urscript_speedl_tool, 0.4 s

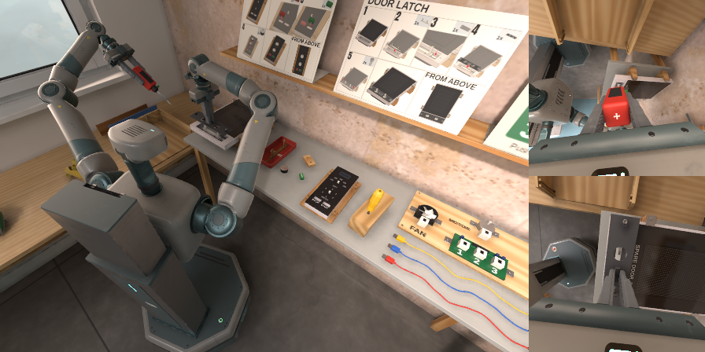R -261 658 998, 0 100 0, 65 0 76, 11. L -566 519 1127, 66 71 -25, 35 0 94, 42. Base. Camera 1654, 0 72 69, 100 0 0

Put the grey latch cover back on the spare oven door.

speedl(in_tool([0.004, -0.005, 0.032, -0.01, 0.01, -0.02]), a=5) # right
rq_move(254) # right
speedl(in_tool([0.000, 0.000, 0.000, 0.00, 0.00, 0.00]), a=5) # left
rq_move(192) # left
set_base([0.000, 0.000, 0.000])
